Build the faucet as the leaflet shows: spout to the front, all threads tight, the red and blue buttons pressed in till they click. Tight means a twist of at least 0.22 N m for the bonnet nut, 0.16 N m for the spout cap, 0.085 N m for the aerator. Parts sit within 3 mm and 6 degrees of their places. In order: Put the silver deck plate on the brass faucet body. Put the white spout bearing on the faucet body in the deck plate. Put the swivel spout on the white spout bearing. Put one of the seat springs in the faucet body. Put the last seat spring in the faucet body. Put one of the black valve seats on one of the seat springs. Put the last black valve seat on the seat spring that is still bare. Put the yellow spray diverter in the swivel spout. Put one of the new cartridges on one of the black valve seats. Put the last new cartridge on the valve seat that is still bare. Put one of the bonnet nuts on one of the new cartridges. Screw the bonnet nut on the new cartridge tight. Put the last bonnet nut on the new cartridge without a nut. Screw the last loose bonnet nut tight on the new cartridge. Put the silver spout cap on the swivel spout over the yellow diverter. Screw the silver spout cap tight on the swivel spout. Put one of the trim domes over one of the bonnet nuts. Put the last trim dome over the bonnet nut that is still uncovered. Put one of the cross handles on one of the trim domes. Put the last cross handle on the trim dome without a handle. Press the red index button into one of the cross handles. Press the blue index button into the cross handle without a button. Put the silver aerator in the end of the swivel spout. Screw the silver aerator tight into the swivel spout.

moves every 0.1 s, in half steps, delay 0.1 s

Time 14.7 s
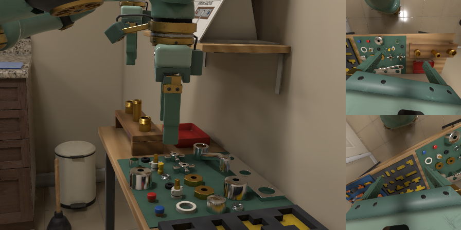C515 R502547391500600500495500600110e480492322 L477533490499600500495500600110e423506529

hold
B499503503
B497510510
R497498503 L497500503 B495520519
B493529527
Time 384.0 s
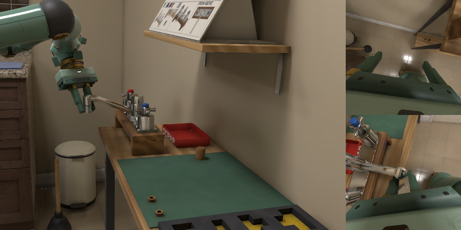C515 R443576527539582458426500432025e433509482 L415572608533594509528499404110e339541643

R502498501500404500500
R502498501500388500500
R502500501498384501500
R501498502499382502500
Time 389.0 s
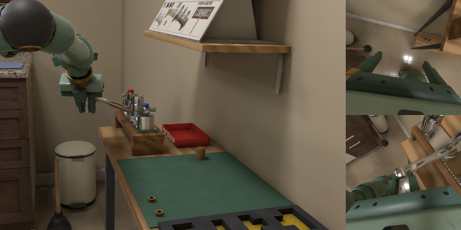C515 R443576527502582558600499498024e437510427 L415572608533594509528499404110e339541643

R499502498498544501500
R498500499498564499500e504488522
R500498500500582500500
R502498501502596499500
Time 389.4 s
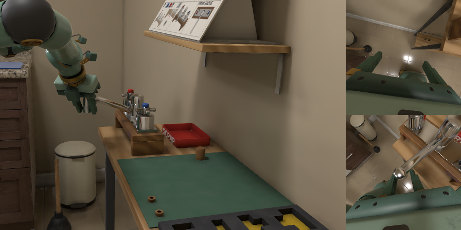C515 R443576527515583555596500474035e437508430 L415572608533594509528499404110e339541643

R502498499499608498500e510474612
R500498500499616498500
R498500499499618498500
R497500497498618501500
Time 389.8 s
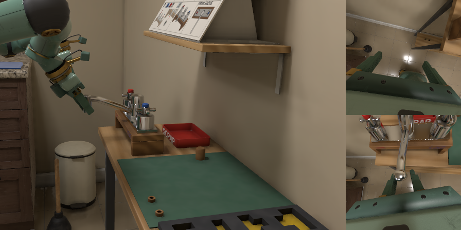C515 R444576527551582524542500409035e438504451 L415572608532594509528499404110e339541643

R497500497498618501500
R495500497498612501500
R495498497498600501500
R496498499498578501465
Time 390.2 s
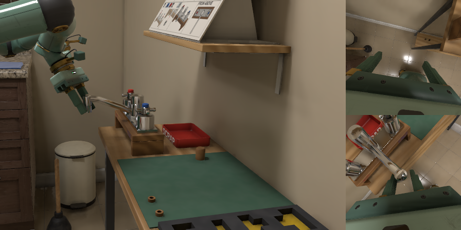C515 R443576527551582476457500410035e434505476 L415572608532594509528499404110e339541643

R496500499498548501500
R498500499500510500500
R499500498500472500500
R501500498500438500500
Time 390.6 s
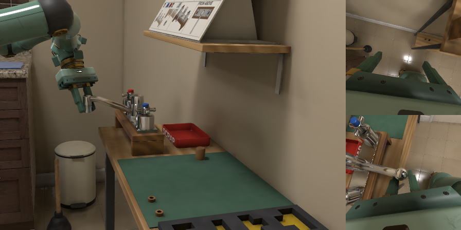C515 R443576527539582458426500432025e432507483 L415572608533594509528499404110e339541643

R502500499500408500500
R501498502500390500500
R501498502499384502500
R500500500499384502500
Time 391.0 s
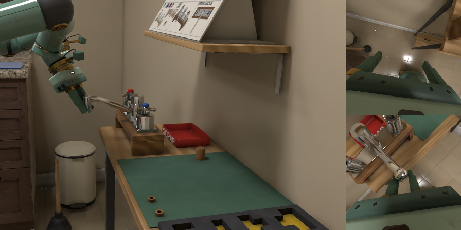C515 R443576527557582490482501402025e435503470 L414572608533594509528499404110e339541643

R500500500501384502500e513512365
R499500502500384500500
R498500501500386500500
R498500499500394500500
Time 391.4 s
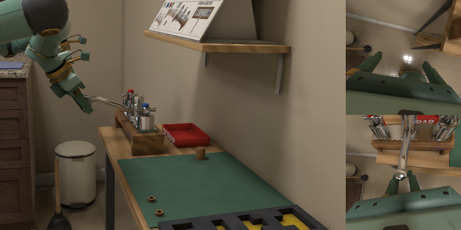C515 R443576527547582532556500417025e438505442 L415572608533594509528499404110e339541643

R500500500500410500500e487504441
R499500502501426502514
R501498502502450499510e497500488
R502498501504476499500
